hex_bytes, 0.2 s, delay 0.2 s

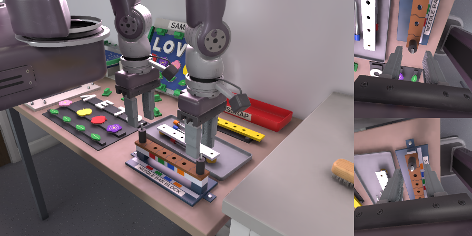R 51 334 494, -1 100 0, -66 0 -75, 41. L -85 334 614, 1 100 0, -66 1 -75, 41. Base. Camera 1239, 0 48 88, 100 -1 0

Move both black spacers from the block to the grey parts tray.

7FF7F28BA800800800A968057F68B7800800800AA1800800800
